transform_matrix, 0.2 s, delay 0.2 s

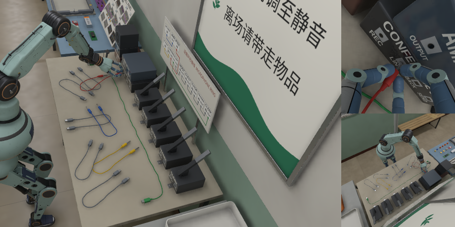R 603 302 49, 79 -3 -61, 26 -89 37, 12, tips 0 -15 146, 11 6 145, -12 8 146. Base. Camera 128 -1348 1358, 34 64 -69, 93 -36 13
matrix: 0.554 0.255 0.792 0.603 0.447 -0.894 -0.025 0.302 0.702 0.368 -0.610 0.049; gripper: 0.012; thumb: 0.000 -0.015 0.146; index: 0.011 0.006 0.145; middle: -0.012 0.008 0.146
base: 0.000 0.000 0.000

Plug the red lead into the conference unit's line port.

gripper: 0.028; thumb: 0.000 -0.023 0.146; index: 0.019 0.011 0.146; middle: -0.020 0.012 0.146
